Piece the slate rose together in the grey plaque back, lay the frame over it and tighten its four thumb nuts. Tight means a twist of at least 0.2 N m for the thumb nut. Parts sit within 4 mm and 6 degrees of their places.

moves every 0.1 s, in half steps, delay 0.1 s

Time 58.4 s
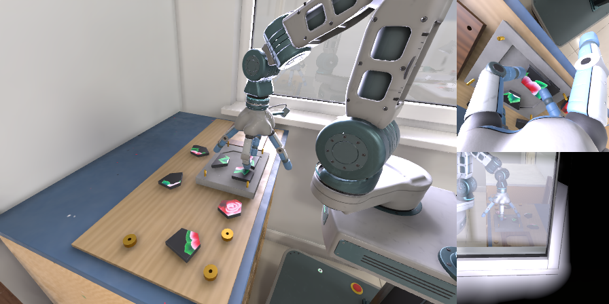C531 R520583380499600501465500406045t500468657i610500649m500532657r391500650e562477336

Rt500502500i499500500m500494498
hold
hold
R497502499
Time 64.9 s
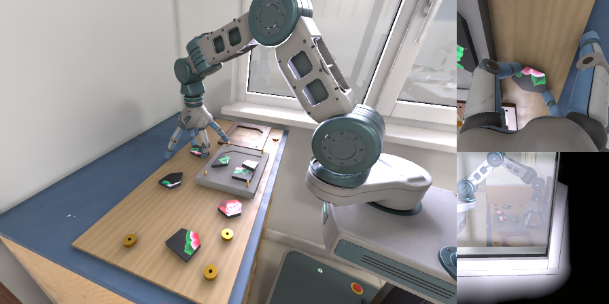C531 R478591409505600503451500587066t500457657i610500649m500542657r390500649e525495367

R504460500500496500500r499500499e511492486
R513446494500490500500
R535446484500472500500
R561458475500450500500r501500501
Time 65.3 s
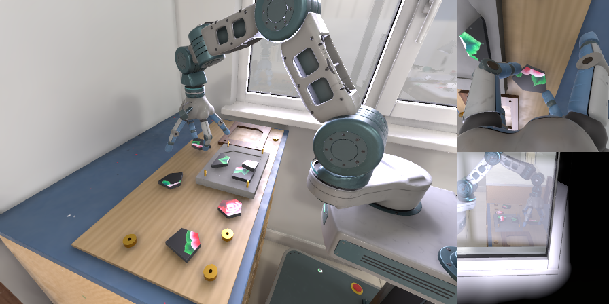C531 R481582408505600503443500582066t500457657i610500649m500542657r389500649e530490363

R587476465500426500500
R601492456500414500500
R595508461499420498500r499500499
R578518469501436497500
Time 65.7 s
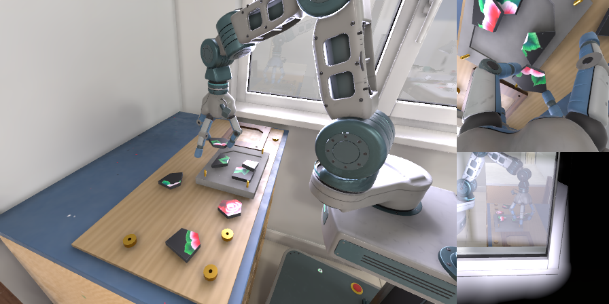C531 R501579400501600505408499539066t500457657i610500649m500542657r390500650e545481352

R548522480501460497500
R524516489499480498500r501500500
R507508497
hold
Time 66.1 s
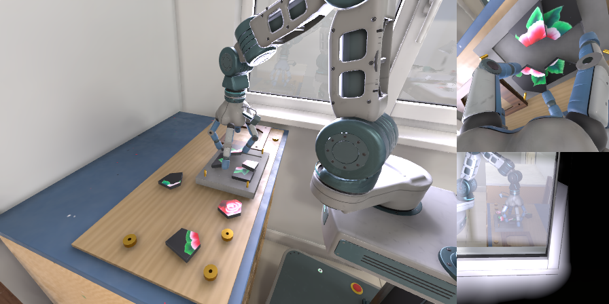C531 R507583398501600505402500520066t500457657i610500649m500542657r390500649e549480349

R500500500
hold
hold
R499502498
R499504498500498500500
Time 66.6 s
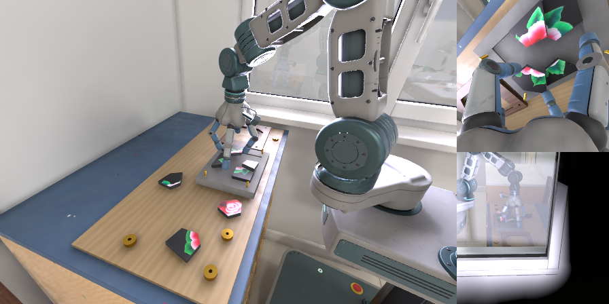C531 R507583398501600505402500520066t500457657i610500649m500542657r391500649e549480349

R499506498
R500506500
R500508500
R500508500
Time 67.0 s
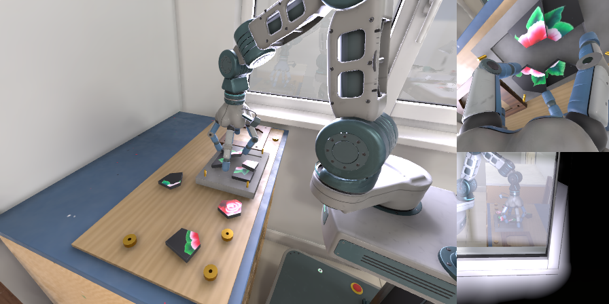C531 R507584397501600505402500519066t500457657i610500649m500542657r391500649e548480350

R500508500
R500508500
hold
hold
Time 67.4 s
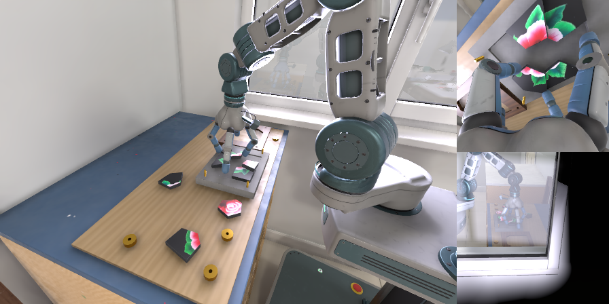C531 R507586397501600505402500519066t500457657i610500649m500542657r391500649e547481351

hold
Rt500502500m500498500
Rt500499500m500499500
Rt500498500m500502500
Rt500497500m500503500
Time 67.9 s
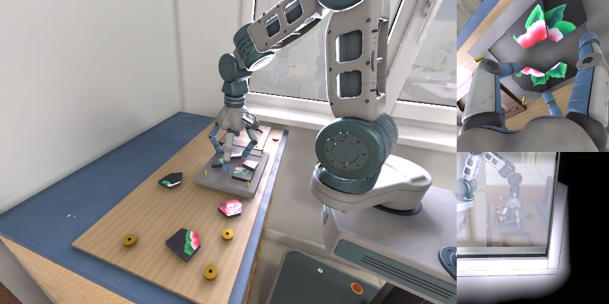C531 R507586397501600505402500519067t500456658i610500649m500542657r391500649e547481351

R503490501
R507476501502502499500
R524456500509508496500t500499500i506500496m500502500r494500496
R546444499518516492500i510500493r491500494
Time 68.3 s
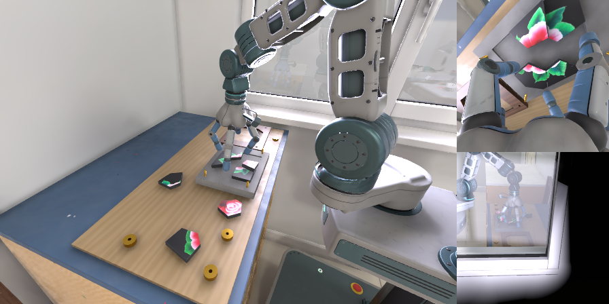C531 R509581398502600508402500522072t500454658i611500648m500545657r390500648e550479347

R574444499530526489500i511500492r489500492
R590454501537532485500i508500493r491500493
R581468500534528487500i505500495r494500495
R558482502526520490500i503500497r496500497
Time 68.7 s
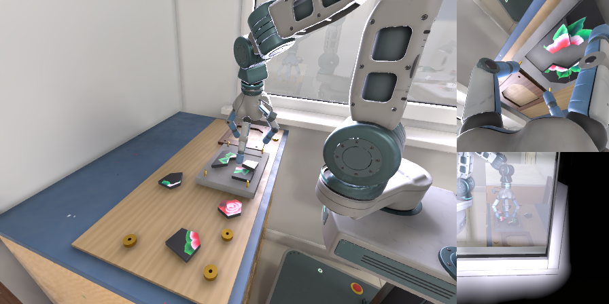C531 R524572398512596526408501538073t500453658i621500641m500546657r379500641e558478336

R529492502i502500498
R510498502r499500499
hold
hold
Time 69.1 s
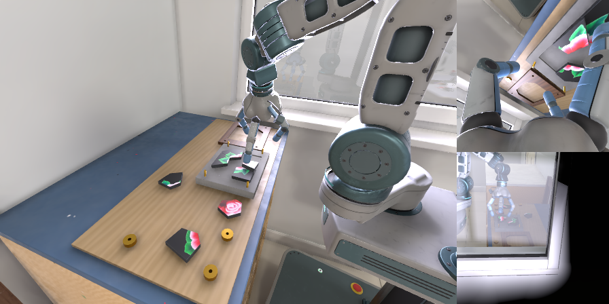C531 R530570399516593533410500544073t500453658i623500638m500546657r376500638e562477332

R499510498502500499500
R499520498
R499526498
R500524500500502500500
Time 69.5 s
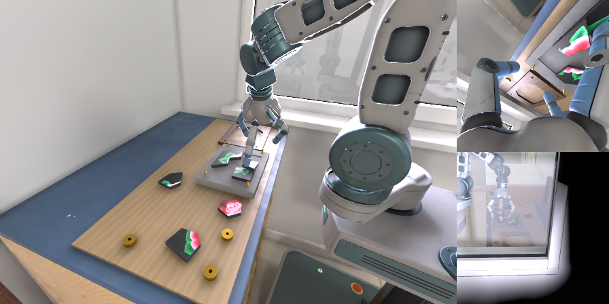C531 R529574398517592534410500544073t500453658i624500638m500546657r376500638e560478333

R503520501
R502514504
R503508507
R504502509
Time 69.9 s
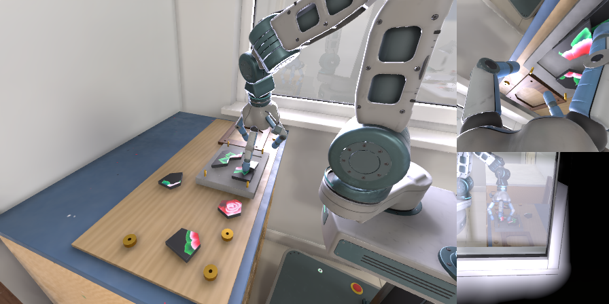C531 R530577399517592534411500545073t500453658i624500638m500546657r376500638e559478334

R503500507
R502500505
R502500504
R503498501
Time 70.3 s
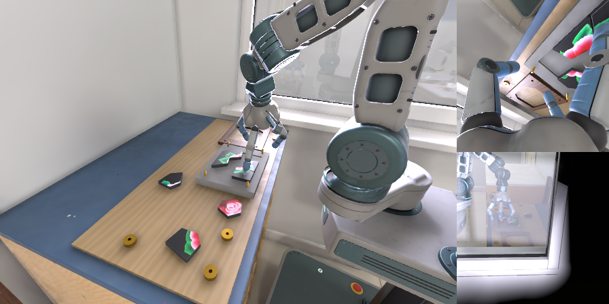C531 R530577400517592534411500545073t500453658i624500638m500546657r376500638e558478335

R502486499
R499476498
R497470497
R498472496
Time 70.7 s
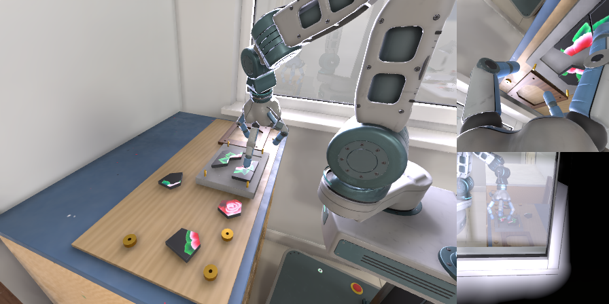C531 R530573400517592534411500545073t500453658i624500638m500546657r376500638e560477333

R499482498
hold
hold
R500500500
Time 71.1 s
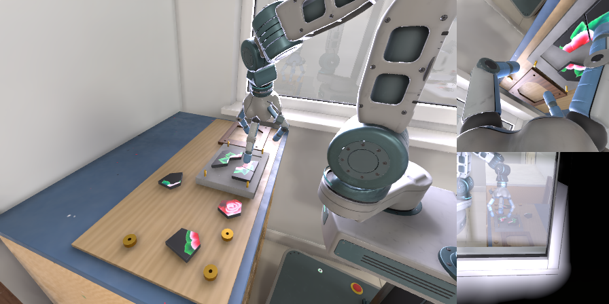C531 R530571400517592534411500545073t500453658i624500638m500546657r376500638e561477332

R497500499t500504500m500496501
R485498491501500506500t500508498i499500501m500490498r501500501
R465496481501500517500t500503500i501500500m500497501r500500499
R436492465499502531500t500508498i499500501m500488497r501500501
R410490453498504543500t500499501i501500500m500503501r499500499
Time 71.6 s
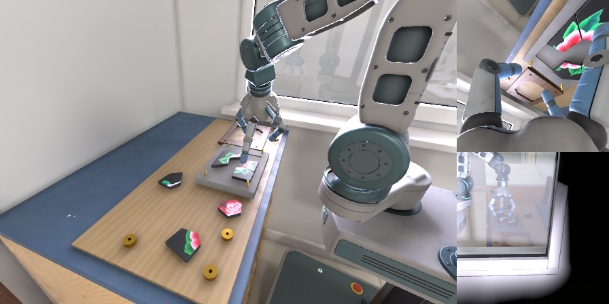C531 R525570397510593534411493545062t500459657i624500638m500540657r377500639e564477330

R396488446498504549500
R389488440498504554500t500496501e524500467
R387488439496504554500
R387490439492504550500m500501500
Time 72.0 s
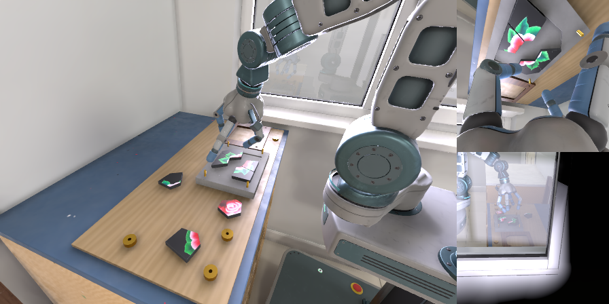C531 R502568385478592533421463548065t500458658i624500638m500542657r376500638e568477324

R388504443485504529500
R389522445475506503500
R392542450463510473500
R400558458456512452500
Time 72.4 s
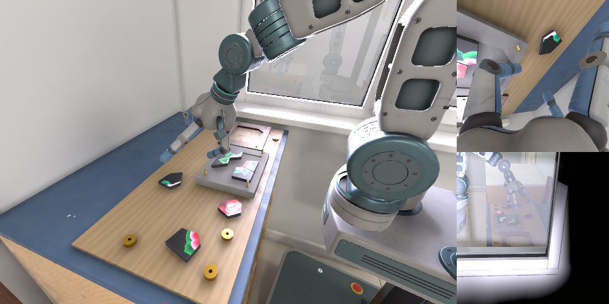C531 R481569374466590525429457556066t500458657i624500638m500542657r376500638e561478328

R422566469462510451500
R447564480475506463500
R475546489485502482500
R492530497
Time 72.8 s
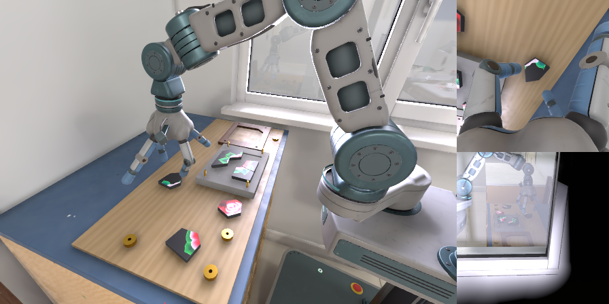C531 R465582366498600503426496568066t500458657i624500638m500542657r376500638e530488343

R500514500498500501500
hold
hold
hold
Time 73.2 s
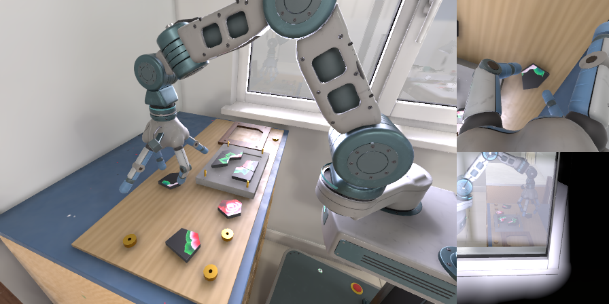C531 R464586366500600500427500568066t500458657i624500638m500542657r376500638e526490344

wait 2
R501502502
R501506502
R500510500
R500512500
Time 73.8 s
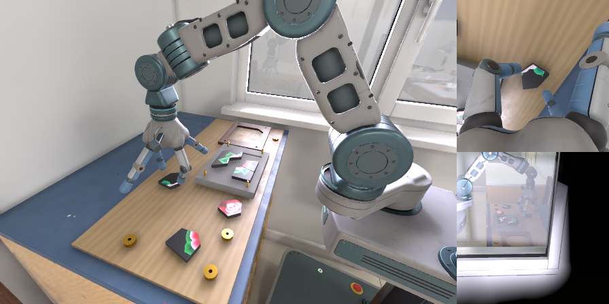C531 R464587366500600500426500568066t500458657i624500638m500542657r376500638e526491345

R500512500500498500500
R500512500
R500512500
R500510500
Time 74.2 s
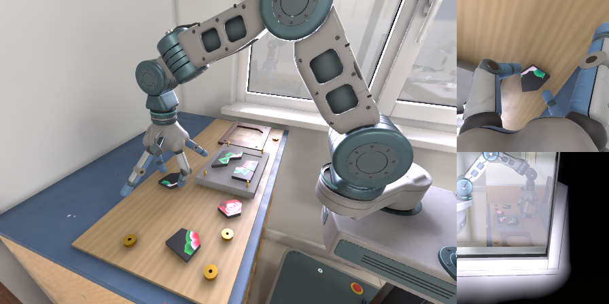C531 R464589366500600500426500567066t500458657i624500638m500542657r376500638e525491345

R500510500
R501510502
R501508502
R500504500
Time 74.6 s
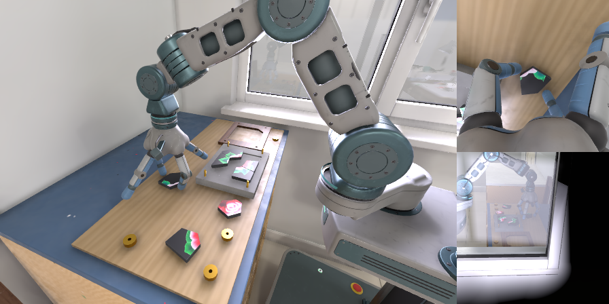C531 R464591366500600500426500567066t500458657i624500638m500542657r376500638e524492345

hold
hold
Rt500512500m500488500
R500502500500502500500
Rt500502500m500498500
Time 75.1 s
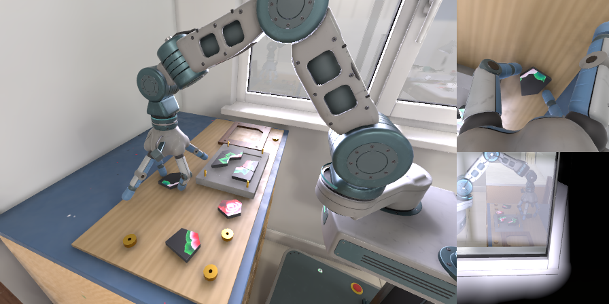C531 R464591366500600500426500567055t500463658i624500638m500537658r376500638e524492345

Rt500503498i497500502m500495498r503500503
Ri495500504r506500505
Rt500505499i493500506m500494499r506500506
Ri494500505r506500505
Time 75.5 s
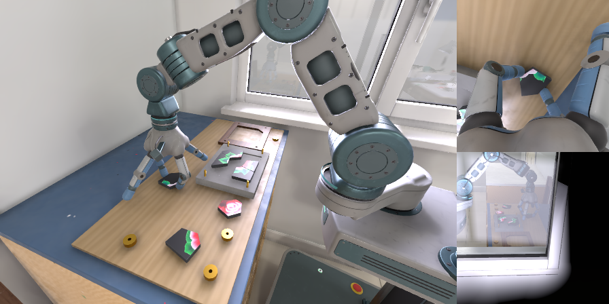C531 R464592366500600500427500568050t500466657i621500641m500535657r380500641e524492345

Ri493500505r506500505
Rt500503499i493500505r503500503
R500500500i494500504m500494498
R500490500i496500503r499500499
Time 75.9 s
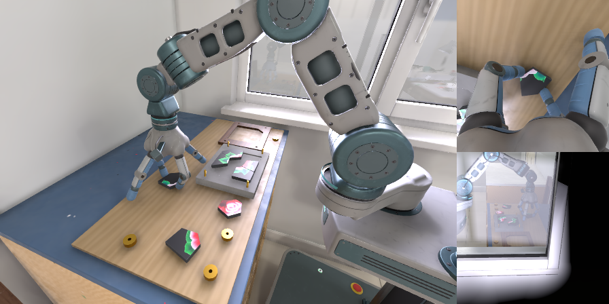C531 R464592366500600500427500568050t500466657i613500647m500535657r385500646e524492345

R502476499
R505456502500494500500
R511442504500484500500
R527448507500460500500
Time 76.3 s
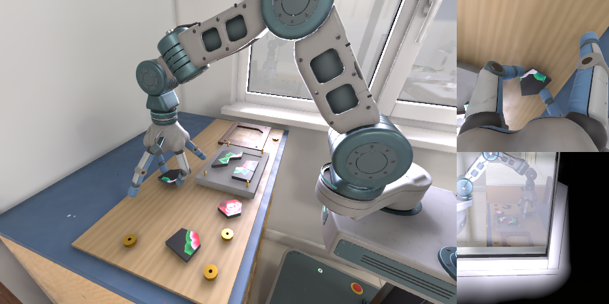C531 R465585366500600500424500565050t500466657i610500649m500534657r384500645e528489345

R546464510499436498500
R564478515499416498500e549474491
R574486517500402500500
R577492515500396500500
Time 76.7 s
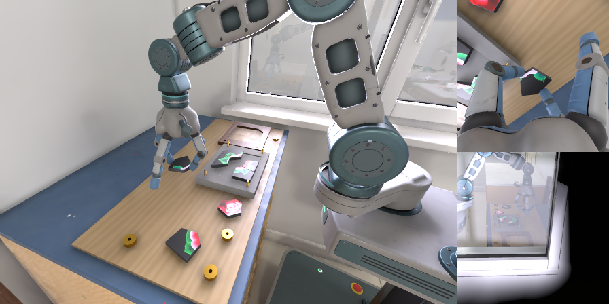C531 R475578369500600500402500521050t500466657i610500649m500534657r384500645e538483343

R576498518501396497500
R576504518501396497500
R575508514501398497500
R568514513501408497500
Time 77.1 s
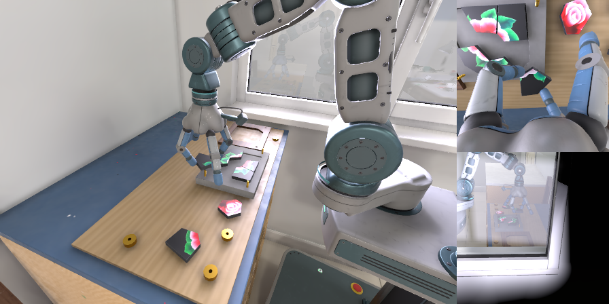C531 R492578372500600500415499447050t500466657i610500649m500534657r384500645e550479342

R554520513499424498500
R535520508500452500500
R518516505502478499500
R507508501501492497500
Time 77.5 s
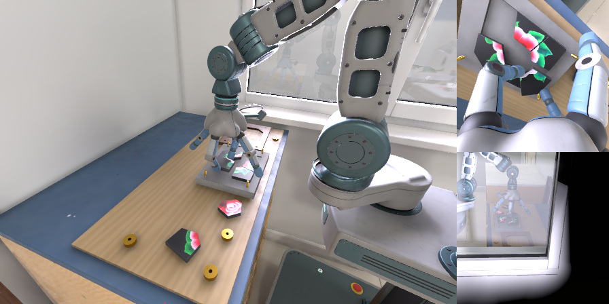C531 R501582374500600500448499415050t500466657i610500649m500534657r384500645e553478343

hold
hold
hold
hold
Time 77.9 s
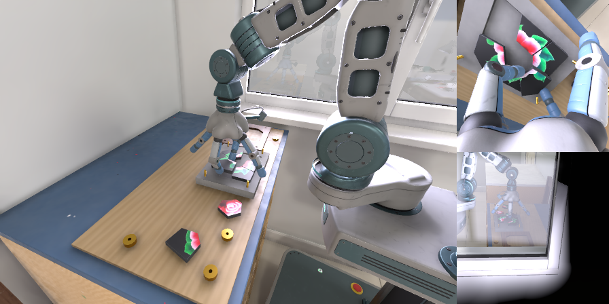C531 R502583374501600500451500413050t500466657i610500649m500534657r384500645e553478343

R498502501500502500500
R499504503
R501506502500502500500
R501508502
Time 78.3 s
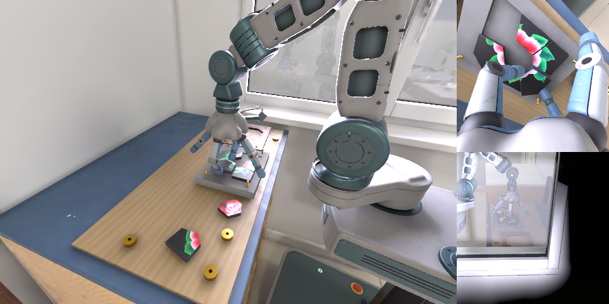C531 R502584375501600500450500414050t500466657i610500649m500534657r384500645e552478343

R500508500
R500508500
R500508500
R500508500
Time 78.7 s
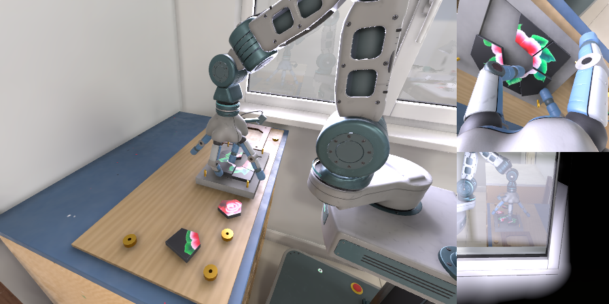C531 R502586375501600500449500414050t500466657i610500649m500534657r384500645e551478344

hold
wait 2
Rt500502500m500497500
Rt500499500m500499500
Rt500498500m500502500
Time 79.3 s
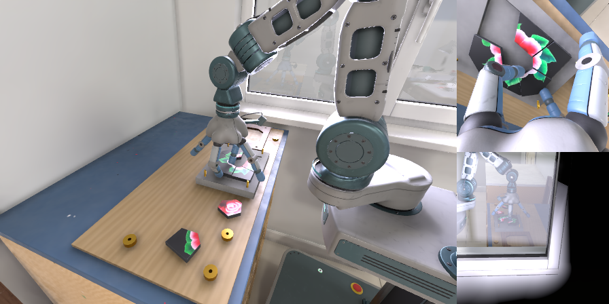C531 R502586375501600500449500414050t500466657i610500649m500534657r384500645e551478344

R500500500t500496500m500505500
R500492500
R501478497501498502500
R502458486507490510500t500499500i506500496r497500497
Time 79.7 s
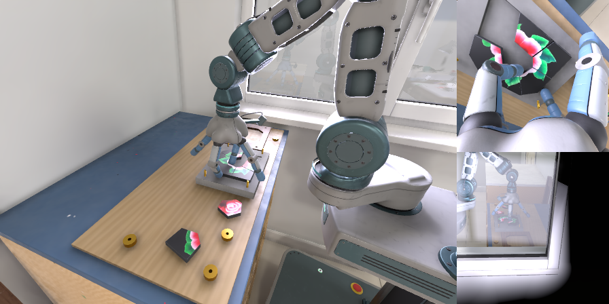C531 R502585375501600500449500414058t500461657i610500649m500538657r384500645e553478343

R506442469513480518500t500499500i510500493m500501500r494500495e575496433
R509434443523466527500i511500492r494500495
R511438423528452529500i508500493r495500495e629512397
R512462411523444516500i505500495e596510417
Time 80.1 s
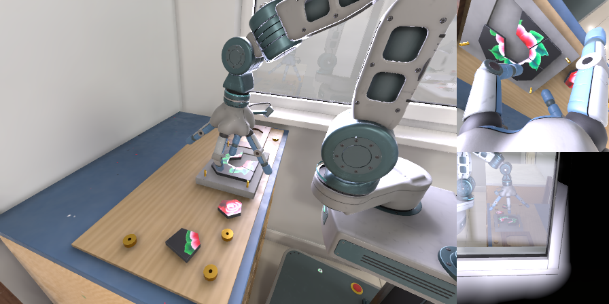C531 R503573366484598511467505406060t500460657i619500642m500540657r379500641e574479326

R510492410512442497500r498500498e540500449
R505530414497444475500i502500498e476490491
R503558424487450462500r499500499e427488522
R501566445486462465500
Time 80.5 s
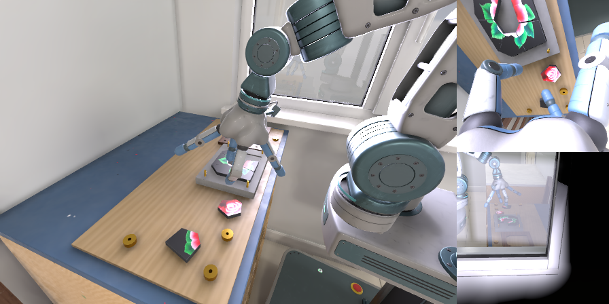C531 R505574347486599508508509401060t500460657i623500639m500540657r377500639e573478322

R501560464489476476500
R501542484493488490500
R500524496
R500510500
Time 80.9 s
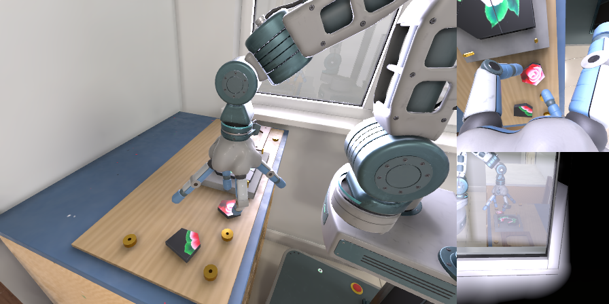C531 R505584341500600501524501403060t500460657i624500638m500540657r376500638e563478325

hold
hold
R501500502
hold
hold
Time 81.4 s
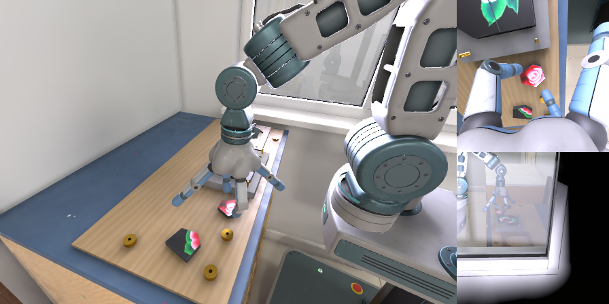C531 R506586341500600500524500403060t500460657i624500638m500540657r376500638e562478325

R500502500
R500506500
R500510500499498498500
R501512502
R501512502
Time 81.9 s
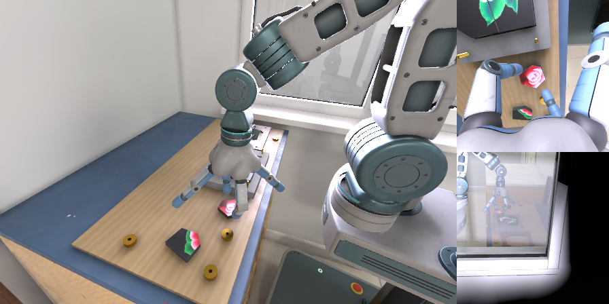C531 R506587341500600500525500403060t500460657i624500638m500540657r376500638e560478326

R503510501
R500510500
R500510500
R500510500
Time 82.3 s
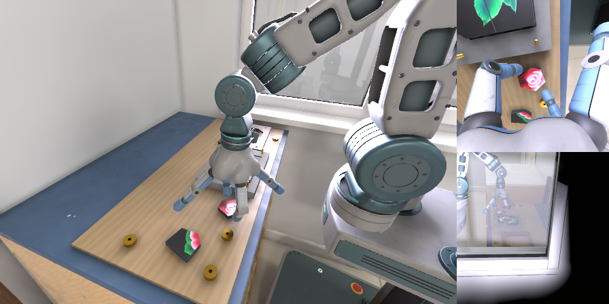C531 R506590341500600500525500403060t500460657i624500638m500540657r376500638e559478326

R500510500
R500508500
R500504500
hold
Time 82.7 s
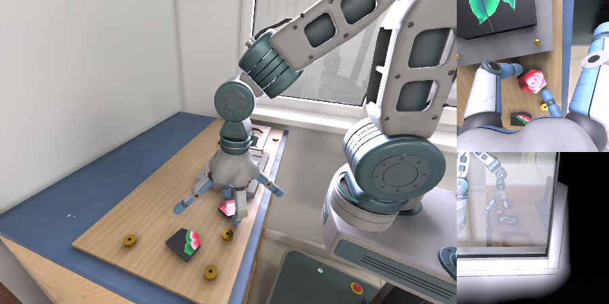C531 R506591341500600500525500403060t500460657i624500638m500540657r376500638e557478327

hold
Rt500512500m500488500
Rt500503499i499500501m500496499r501500501
Rt500503500i501500500m500497500r500500499
